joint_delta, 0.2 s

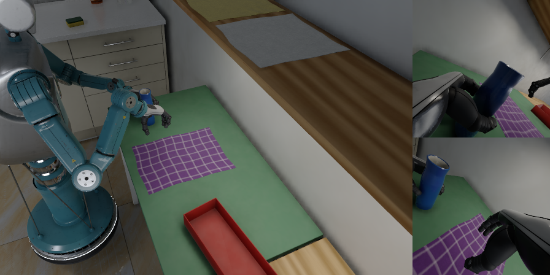R joints 19 34 6 135 38 -100 15, 442 -299 139, 2 1 -100, 99 15 3, 62, tips 15 8 124, 21 85 126, 4 86 125. L joints 34 19 -54 94 58 -17 54, 482 -96 79, -12 -96 -26, -99 13 0, 51, tips 16 -13 125, 21 -79 125, 4 -80 125. Torso joints 262. Base. Camera 146 -1192 938, 37 63 -68, 87 -50 1

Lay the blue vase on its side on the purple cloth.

R500500500500500500500501t500500500i500500500m500501500 L500500500500500500500496t499499500i500502500m500501500
